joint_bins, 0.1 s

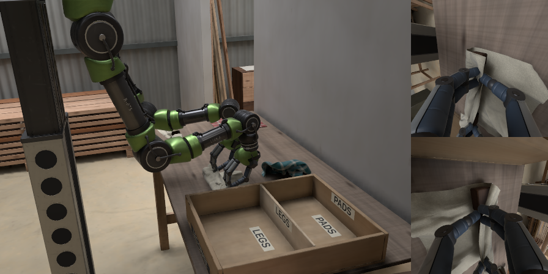R joints -12 12 90 -1 -95 -171, 474 -131 50, -53 -2 -85, -85 -3 53, 0, tips 0 -7 145, 12 6 146, -12 8 146. L joints -23 16 85 -4 -93 -155, 470 29 48, -53 -2 -85, 85 4 -53, 0, tips 0 9 145, 12 -8 146, -12 -8 146. Torso joints 707. Base. Camera 96 -1283 685, 23 91 -35, 96 -26 -4

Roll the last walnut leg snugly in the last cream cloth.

128 129 127 128 128 128 47 128 128 128 128 128 128 128 128 128 128 129 127 128 129 128 48 128 128 128 128 128 128 128 128 128 128 128 128 128
